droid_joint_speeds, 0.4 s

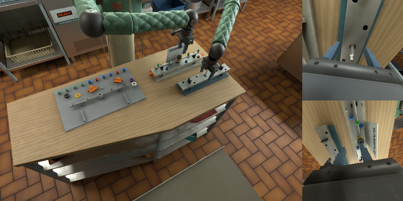R joints 103 4 -96 99 102 -83 -5, 612 263 214, 0 0 -100, -99 -15 0, 43. L joints 105 62 -118 106 93 -74 -39, 744 415 67, 0 0 -100, 99 15 0, 75. Torso joints 629. Base. Camera 1358 -245 938, -50 22 -84, 33 94 5

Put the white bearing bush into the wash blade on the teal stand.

[-0.03, 0.42, -0.08, 0.41, -0.10, 0.06, -0.01, 0.65, 0.15, -0.09, 0.09, 0.18, 0.11, -0.15, 0.25, 0.53, 0.003, 0.000, 0.000, -0.002]
